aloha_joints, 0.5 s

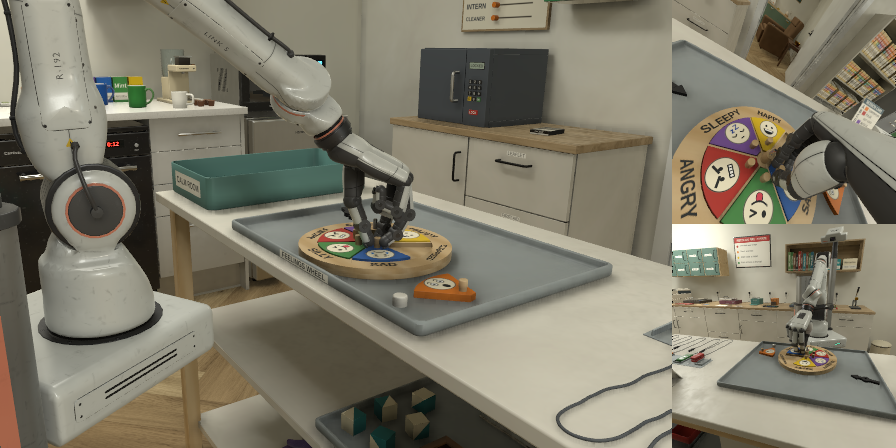R joints 34 -11 138 -33 21 32, 436 -269 51, 1 -2 -100, 67 -74 2, 2, tips 22 55 177, 34 76 178, 9 80 178, -14 60 82, -31 58 74. Torso joints 376. Base. Camera -505 -677 366, 85 44 -28, 46 -89 1
[0.594, -0.198, 2.403, -0.581, 0.371, 0.561, 0.02, 0.022, 0.055, 0.177, 0.034, 0.076, 0.178, 0.009, 0.080, 0.178, -0.014, 0.060, 0.082, -0.031, 0.058, 0.074, 0.376, 0.000, 0.000, 0.000]

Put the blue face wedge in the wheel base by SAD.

[0.594, -0.212, 2.391, -0.556, 0.399, 0.520, 0.07, 0.021, 0.050, 0.177, 0.034, 0.079, 0.178, 0.009, 0.083, 0.178, -0.015, 0.060, 0.081, -0.030, 0.058, 0.074, 0.376, 0.000, 0.000, 0.000]
